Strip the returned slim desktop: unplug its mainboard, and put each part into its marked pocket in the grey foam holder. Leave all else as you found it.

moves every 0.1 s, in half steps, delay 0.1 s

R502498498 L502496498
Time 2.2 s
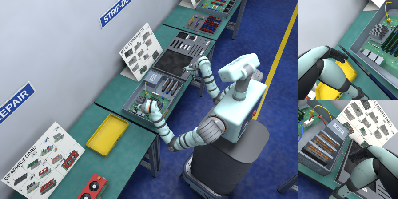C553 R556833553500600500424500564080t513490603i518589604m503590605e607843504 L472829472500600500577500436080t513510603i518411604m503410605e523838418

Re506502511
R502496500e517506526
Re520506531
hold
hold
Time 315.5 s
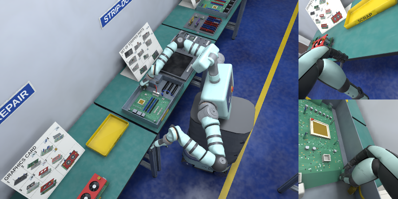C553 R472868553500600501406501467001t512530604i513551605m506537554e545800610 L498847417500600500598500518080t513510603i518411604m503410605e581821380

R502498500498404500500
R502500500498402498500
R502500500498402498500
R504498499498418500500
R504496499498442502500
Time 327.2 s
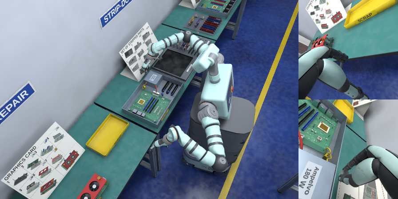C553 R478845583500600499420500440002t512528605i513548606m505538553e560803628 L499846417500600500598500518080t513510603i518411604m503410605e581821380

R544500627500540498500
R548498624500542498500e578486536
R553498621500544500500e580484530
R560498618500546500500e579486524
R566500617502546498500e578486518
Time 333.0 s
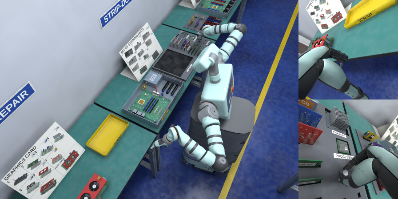C553 R594863686500600500471500596007t512525605i513553606m505538553e655788622 L499846417500600500598500518080t513510603i518411604m503410605e581821380

Rm500500505
Ri500501500m500500502
R502496498m500499503
R502488498m500500504
R502478498m500499503
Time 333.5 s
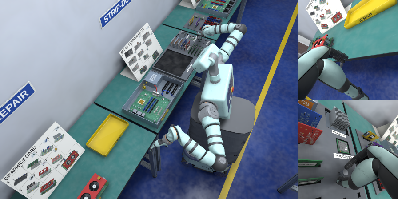C553 R595862686500600500471500596012t513521605i513558605m505536559e655788622 L499846417500600500598500518080t513510603i518411604m503410605e581821380

R500462498m500500502
R500446500m500500502
R502440500
R502442498e511498488
R502458498
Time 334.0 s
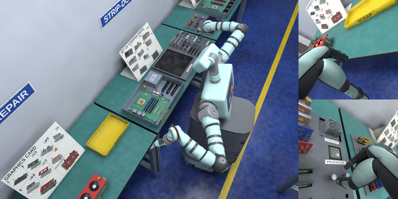C553 R595850686500600500471500596012t513521605i513557605m505536562e657786619 L499846417500600500598500518080t513510603i518411604m503410605e581821380

R502474500
R500486500
hold
hold
hold
B501504501
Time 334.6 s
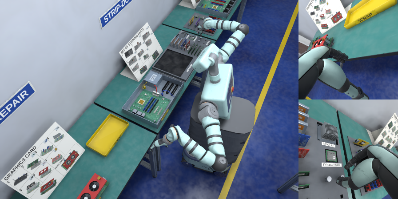C553 R594846686500600500471500596012t513521605i513557605m505536563e658786618 L499846417500600500598500518080t513510603i518411604m503410605e581821380

B504514505
B507527510
B510540514
B512550517
B513555519
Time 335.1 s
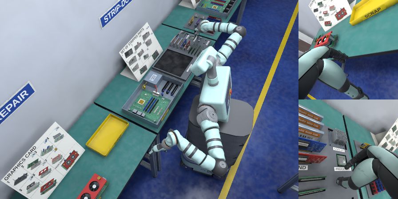C553 R584846676500600499468500595012t513521605i513557605m505536563e649786609 L495846405500600499598500521080t513510603i518411604m503410605e578821370

B513555520
B512550518
B510542515
B507530511
B504516506
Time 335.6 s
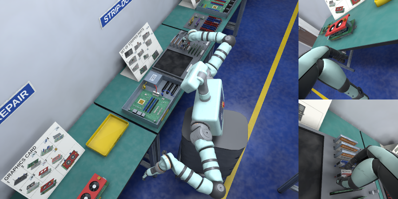C553 R556845648500600500462500592012t513521605i513557605m505536563e627786587 L486847371501600500596499528080t513510603i518411604m503410605e572821343

R507502507
hold
hold
hold
hold
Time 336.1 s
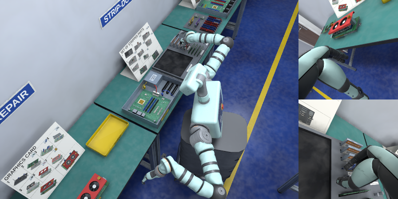C553 R553846645500600500461500592012t513521605i513557605m505536563e623786584 L486846368500600499596500529080t513510603i518411604m503410605e572821339

hold
hold
hold
hold
Re507522506
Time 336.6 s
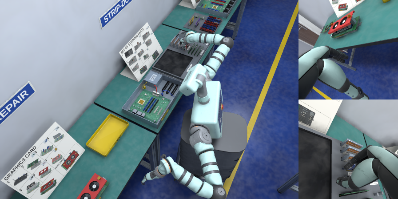C553 R553845645500600500461500592012t513521605i513557605m505536563e623786584 L486846368500600500596500529080t513510603i518411604m503410605e572821339

Re514542509
Re514550511
Re510550510
Re509548508
Re504552509
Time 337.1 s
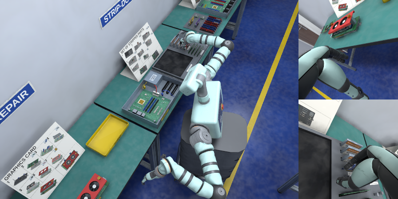C553 R553845645500600500461500592012t513521605i513557605m505536563e626796586 L486846368500600500596500529080t513510603i518411604m503410605e572821339

hold
Re499516504
hold
hold
R497486495
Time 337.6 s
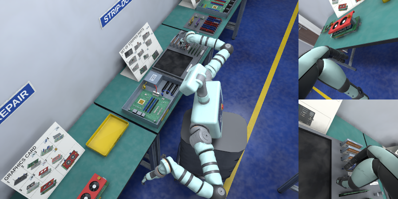C553 R553845645500600500461500592012t513521605i513557605m505536563e627804587 L486846368500600500596500529080t513510603i518411604m503410605e572821339

R486478489t500501500i500499500
R461484470
R436494452500502500500
R422502441e455482530
R413502435e442484535
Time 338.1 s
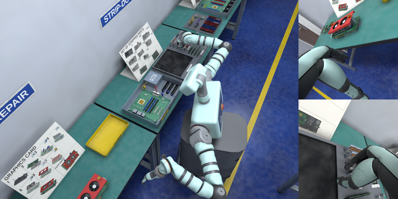C553 R545843639500600500462500592011t513522605i513557605m505536563e623800590 L486846368500600500596500529080t513510603i518411604m503410605e572821339

R412502433500502502500e434480535
R414502431e423480535
R414502430500502500500e416482534
R415502428
R417504426
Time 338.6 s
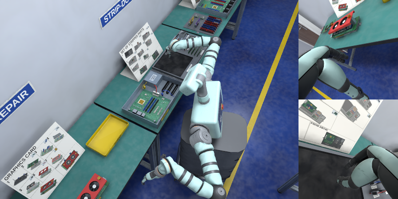C553 R520844620500600500464500593011t513522605i513557605m505536563e604795599 L486846368500600500596500529080t513510603i518411604m503410605e572821339

R419502424500502502500
R422502423
R424502421
R427502418500502500500
R427502416e387486481
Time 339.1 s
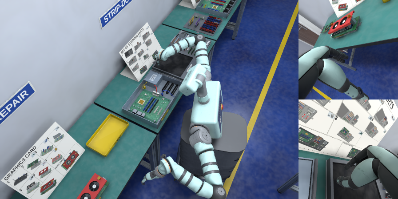C553 R497846599500600500465500594011t513522605i513557605m505536563e576792603 L486846368500600500596500529080t513510603i518411604m503410605e572821339

R430504412500502502500
R432502411
R437502410
R441502408500502502500
R443502407
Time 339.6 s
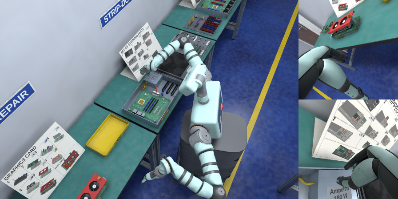C553 R478848575500600500467500594011t513522605i513557605m505536563e546789595 L486846367500600500596500529080t513510603i518411604m503410605e572821340

R446502405
R448502404500502500500
R451502402
R453502401
R455502401498500502500
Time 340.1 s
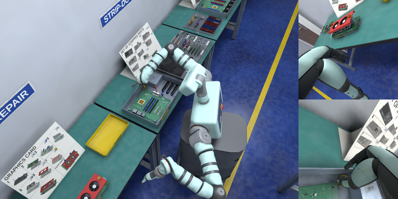C553 R462849548501600501469499595011t513522605i513557605m505536563e522787574 L486847367500600500596500529080t513510603i518411604m503410605e572821340

R457502401497502504500
R457502399
R460504398500502502500e457526399
R463508403
R470530425
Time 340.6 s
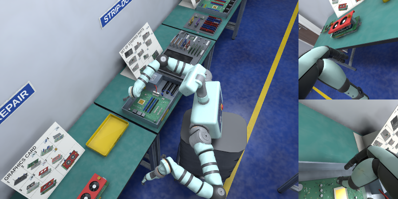C553 R449851519501600500471500596011t513522605i513557605m505536563e508790548 L486847367500600500596500529080t513510603i518411604m503410605e572821340

R480550449
R491548476
R499534496
R501516504
hold
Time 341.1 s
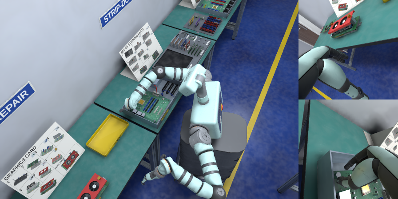C553 R444861506500600500471500596011t513522605i513557605m505536563e504799534 L486847367500600500596500529080t513510603i518411604m503410605e572821340

hold
hold
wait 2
R505496503
hold
hold
